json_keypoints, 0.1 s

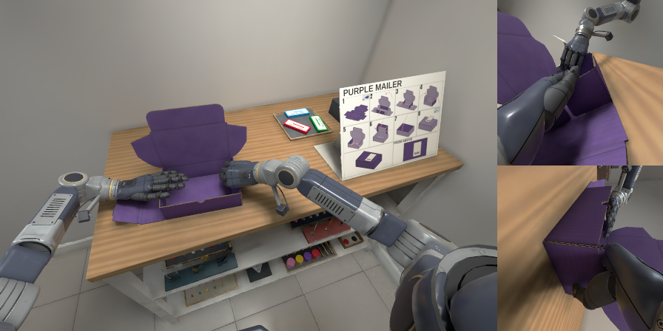R 570 -79 37, 74 4 -67, -2 100 3, 13, tips 14 38 122, 21 67 125, 4 65 124, -12 62 122, -28 65 109. L 539 149 3, -11 -56 -82, -10 83 -55, 28, tips 53 -104 75, 26 -141 100, 4 -153 102, -18 -145 98, -41 -124 84. Base. Head -13 46. Camera 106 -17 573, 68 -15 -72, -22 -98 0
{"right": {"points": [480.6, -83.5, 117.2, 569.9, -95.7, 36.3, 569.2, -62.8, 37.3], "thumb": [14.3, 37.8, 121.5], "index": [20.6, 66.9, 124.7], "middle": [3.7, 64.5, 123.7], "ring": [-12.3, 62.3, 121.6], "little": [-28.1, 64.7, 109.4]}, "left": {"points": [552.5, 216.4, 101.4, 537.0, 169.5, -10.6, 541.9, 129.4, 15.9], "thumb": [53.1, -104.0, 74.7], "index": [26.3, -141.4, 99.8], "middle": [4.0, -153.2, 102.4], "ring": [-17.6, -145.2, 97.7], "little": [-40.6, -123.7, 84.3]}, "base": [0.0, 0.0, 0.000], "head": [-0.224, 0.805]}

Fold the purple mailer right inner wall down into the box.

{"right": {"points": [484.8, -81.5, 100.0, 574.6, -92.8, 20.6, 574.8, -72.8, 20.5], "thumb": [17.9, 46.8, 118.5], "index": [20.2, 55.9, 121.7], "middle": [3.8, 61.1, 122.9], "ring": [-12.3, 61.9, 121.6], "little": [-28.0, 65.2, 109.4]}, "left": {"points": [553.8, 214.4, 87.3, 533.5, 170.1, -25.1, 539.7, 128.4, 1.2], "thumb": [53.1, -103.0, 76.7], "index": [26.5, -143.9, 95.9], "middle": [3.9, -153.2, 102.4], "ring": [-17.6, -145.3, 97.8], "little": [-41.2, -119.3, 88.7]}, "base": [0.0, -0.2, 0.000]}
